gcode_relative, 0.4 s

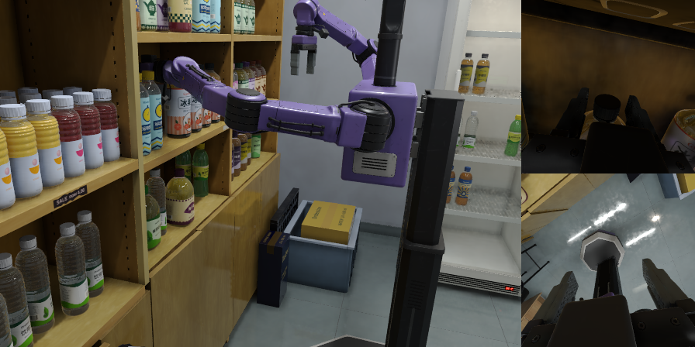R 347 -274 1262, 0 0 -100, -34 -94 0, 94. L 816 145 1268, 100 4 0, 4 -100 0, 54. Base. Camera 7 1291 1383, 28 -91 -31, -95 -31 4

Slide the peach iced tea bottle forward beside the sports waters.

T2 G91 G1 X0.6 Y-0.3 Z-0.4 A0.0 B0.0 C0.0 S14.3
